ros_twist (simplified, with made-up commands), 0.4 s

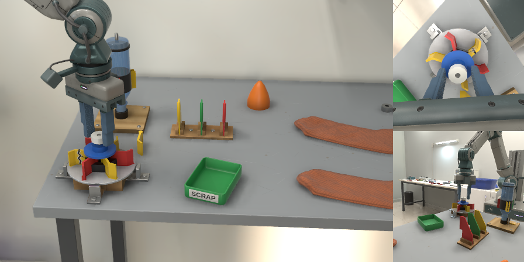R 496 -93 96, 0 -1 -100, -81 59 -1, 42. Camera 751 -1093 678, -6 87 -49, 100 7 0

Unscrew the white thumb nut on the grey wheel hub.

twist: {linear: {x: 0.000, y: 0.000, z: -0.001}, angular: {x: 0.02, y: -0.01, z: -2.08}}
gripper: {position: 0.042}
